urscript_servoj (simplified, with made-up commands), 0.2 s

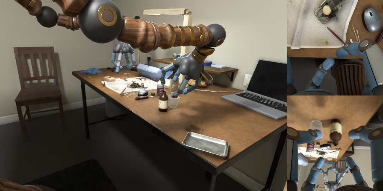R joints 18 42 -18 50 46 -96 -143, 798 -212 148, -5 57 -82, -75 52 41, 92, tips 0 -56 179, 55 0 179, 0 56 179, -56 0 179. L joints 34 51 -70 69 47 -91 164, 783 246 148, 0 0 -100, 72 -69 0, 12, tips 0 16 163, 145 0 158, 0 -16 163, -145 0 159. Torso joints 482. Camera 197 -811 398, 54 77 -34, 82 -57 2
right: servoj([0.3168, 0.7335, -0.3063, 0.8762, 0.8108, -1.6753, -2.4878])
right: rq_move(135)
right: set_thumb([0.000, -0.056, 0.179])
right: set_index([0.055, 0.000, 0.179])
right: set_middle([0.000, 0.056, 0.179])
right: set_ring([-0.056, 0.000, 0.179])
left: servoj([0.5948, 0.8886, -1.2184, 1.2040, 0.8157, -1.5904, 2.8547])
left: rq_move(239)
left: set_thumb([0.000, 0.016, 0.163])
left: set_index([0.145, 0.000, 0.158])
left: set_middle([0.000, -0.016, 0.163])
left: set_ring([-0.145, 0.000, 0.159])
set_torso([0.482])

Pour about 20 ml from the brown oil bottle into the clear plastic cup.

right: servoj([0.3113, 0.7308, -0.3067, 0.8669, 0.8100, -1.6633, -2.4911])
right: set_index([0.056, 0.000, 0.179])
left: servoj([0.5943, 0.8884, -1.2184, 1.2028, 0.8157, -1.5896, 2.8542])
left: set_index([0.146, 0.000, 0.158])
left: set_ring([-0.146, 0.000, 0.157])
